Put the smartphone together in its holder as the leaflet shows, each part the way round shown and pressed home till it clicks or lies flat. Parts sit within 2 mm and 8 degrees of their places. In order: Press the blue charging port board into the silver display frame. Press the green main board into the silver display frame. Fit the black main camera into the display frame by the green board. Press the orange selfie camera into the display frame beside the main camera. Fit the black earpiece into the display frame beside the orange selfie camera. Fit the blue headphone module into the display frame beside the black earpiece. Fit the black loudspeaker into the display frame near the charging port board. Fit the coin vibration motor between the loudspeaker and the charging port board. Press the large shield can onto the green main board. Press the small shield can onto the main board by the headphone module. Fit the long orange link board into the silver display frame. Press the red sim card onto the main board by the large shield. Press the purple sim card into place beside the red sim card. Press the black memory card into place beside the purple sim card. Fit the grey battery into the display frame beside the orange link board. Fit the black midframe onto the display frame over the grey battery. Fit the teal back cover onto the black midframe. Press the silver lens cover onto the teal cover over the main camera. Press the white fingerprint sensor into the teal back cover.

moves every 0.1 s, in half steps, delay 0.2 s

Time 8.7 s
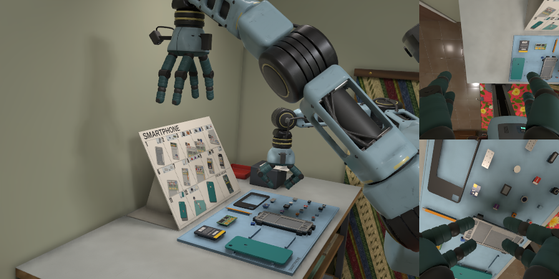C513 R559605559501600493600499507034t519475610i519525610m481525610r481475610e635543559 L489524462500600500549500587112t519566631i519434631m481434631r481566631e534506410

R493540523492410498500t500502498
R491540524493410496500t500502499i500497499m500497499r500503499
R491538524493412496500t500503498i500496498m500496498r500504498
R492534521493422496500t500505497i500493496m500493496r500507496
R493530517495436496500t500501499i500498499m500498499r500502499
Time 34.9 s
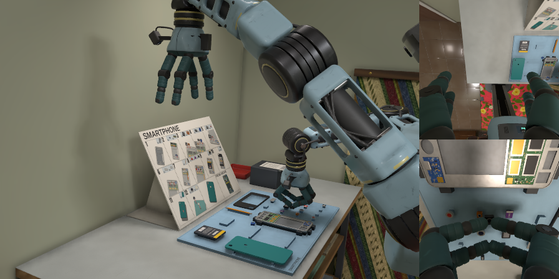C513 R567617555509598515412501548003t518491609i519510610m481506608r481494608e632545559 L489524462500600500549500587112t519566631i519434631m481434631r481566631e534506411

R417508449
R445514468
R472512482
R488508492499502502500
hold
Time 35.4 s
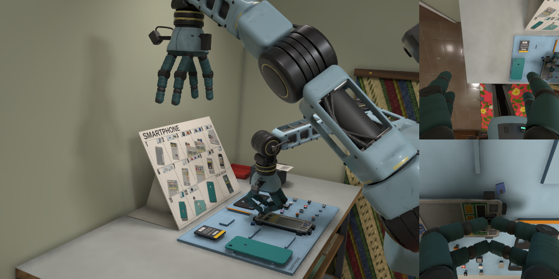C513 R547618544509598515413501549003t518491609i519510610m481506608r481494608e613544555 L489524461500600500549500587112t519566631i519434631m481434631r481566631e534506410

hold
hold
R502506499
R502510499t500504498i500492494m500497498
R502512499502498501500
R502512499
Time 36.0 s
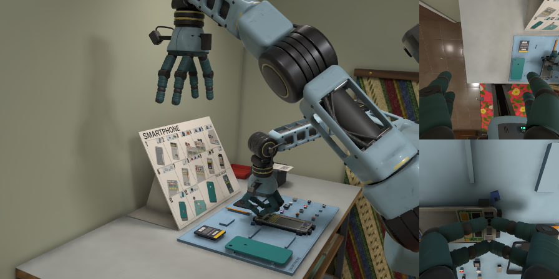C513 R546619544509599515413500549003t518491609i519510610m481506608r481494608e612544555 L489524461500600500549500587112t519566631i519434631m481434631r481566631e534506410

R503512497
R501512496
R501514498
R501518498
hold
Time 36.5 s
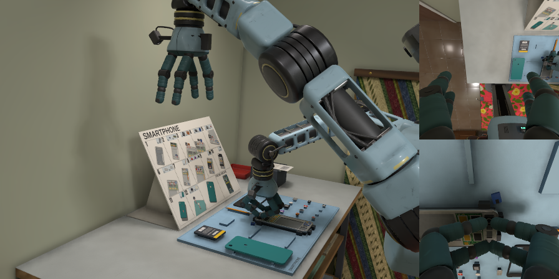C513 R546621544508598516413500549003t518491610i519510609m481506608r481494608e612545555 L489524461500600500549500587112t519566631i519434631m481434631r481566631e534506410

R502516499
hold
hold
R502508499m500496497r500504497
R502502499t500506497i500490494m500494495r500506495
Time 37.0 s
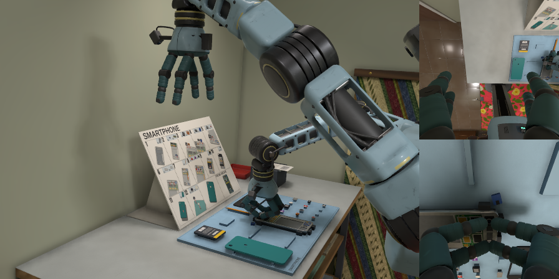C513 R546622544507599515413499549003t518491609i519510608m481506608r481494608e612546555 L489524461500600500549500587112t519566631i519434631m481434631r481566631e534506411

R501498498i500489493
R501496498t500505497i500492495m500495496r500505496
R501496498t500502499i500497498m500499499r500501499
R502496499t500499499i500501499m500501500r500499500
Rt500496499i500504499m500504500r500496500
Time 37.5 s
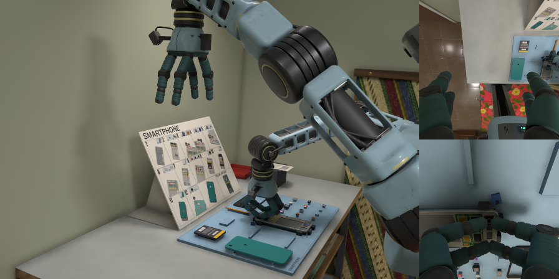C513 R546621544508598515413500549003t518491609i519510609m481506607r481494607e612545555 L489524462500600500549500587112t519566631i519434631m481434631r481566631e534506411

Rm500504500r500496500
Rt500497501i500502501m500505501r500495501
R501500498m500504501r500496501
R501492498m500503501r500497501
R502484499t500501500m500501501r500499501
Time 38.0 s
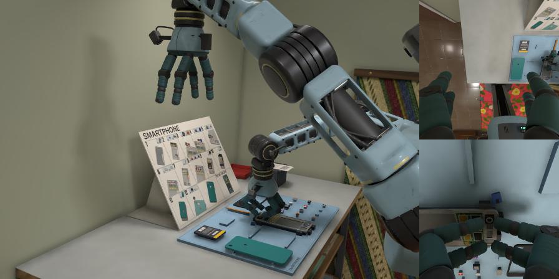C513 R546621544508598515413500549010t518487609i519513609m481511608r481489608e612545555 L489524461500600500549500587112t519566631i519434631m481434631r481566631e534506410

R515484504
R532488511
R561494526
R587498539
R607500549498502499500
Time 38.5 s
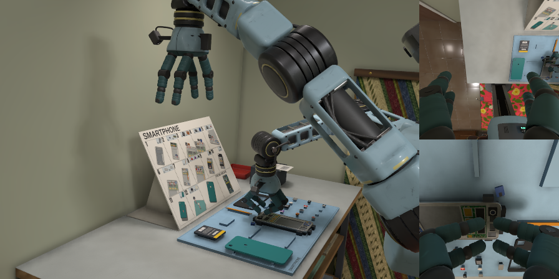C513 R550618546508598516412499548009t518487609i519513609m481513609r481487609e617544557 L489524461500600500549500587112t519566631i519434631m481434631r481566631e534506410

R613500549
R606502545
R589502538
R565502527
R544502519
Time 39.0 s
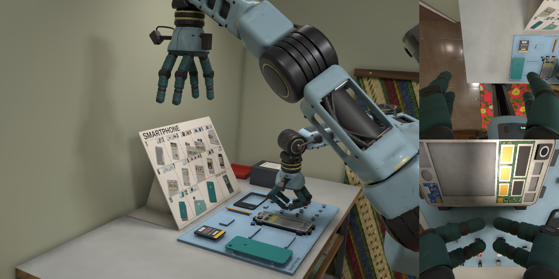C513 R572618555507599514413499549009t518488609i519513609m481513609r481487609e641548559 L489524462500600500549500587112t519566631i519434631m481434631r481566631e534506411

R524500509
hold
hold
hold
R501510498
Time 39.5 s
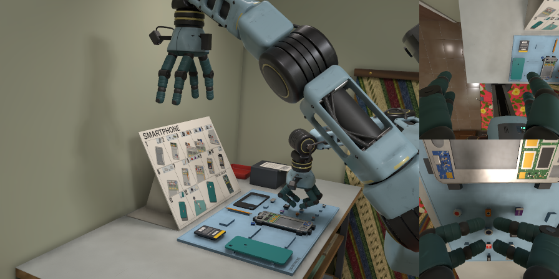C513 R577618558508599514413500549009t518488609i519513609m481513609r481487609e647550559 L489524462500600500549500587112t519566631i519434631m481434631r481566631e534506411

R503518497
R503524497
R503524497500502500500
R502518499e492492500
R501512498e496490501
R501506498e494494500
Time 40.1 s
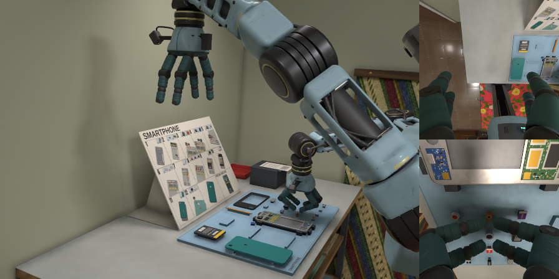C513 R577621558509599514413500550009t518488609i519513609m481513609r481487609e647550559 L489524462500600500549500587112t519566631i519434631m481434631r481566631e534506411

hold
hold
Rt500505500i500495500m500495500r500505500
hold
Rt500505500i500495500m500495500r500505500
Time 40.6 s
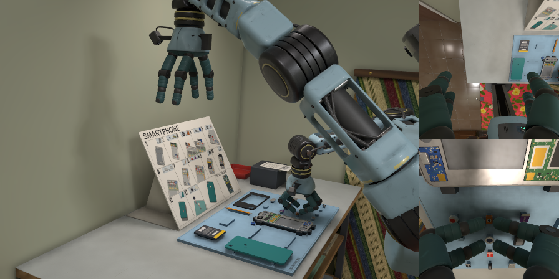C513 R578622558509599514413500550009t518488609i519513609m481512609r481488609e646550559 L489524462500600500549500587112t519566631i519434631m481434631r481566631e534506410

Rt500505500i500495500m500495500r500505500
Rt500501499i500498499m500499499r500501499
Rt500502498i500496497m500498498r500502498
Ri500496496
Rt500503498i500495496m500497498r500503498
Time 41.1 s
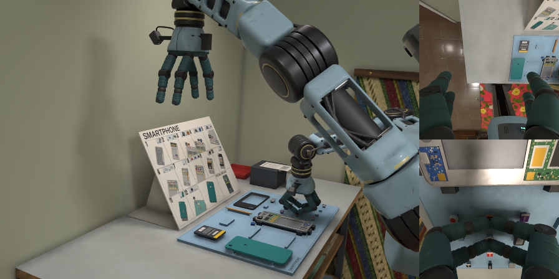C513 R578622558509599514413500550000t518493609i519508610m481507609r481493609e646550559 L489524462500600500549500587112t519566631i519434631m481434631r481566631e534506410

Ri500495497
hold
hold
R501500498
R501496498
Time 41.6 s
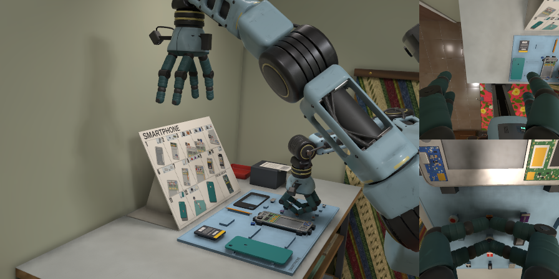C513 R578622558509599514413500550000t519493609i519508610m481506608r481494608e646550559 L489524462500600500549500587112t519566631i519434631m481434631r481566631e534506410

R501492498
R497486497
R482478491
R459474482
R420478469
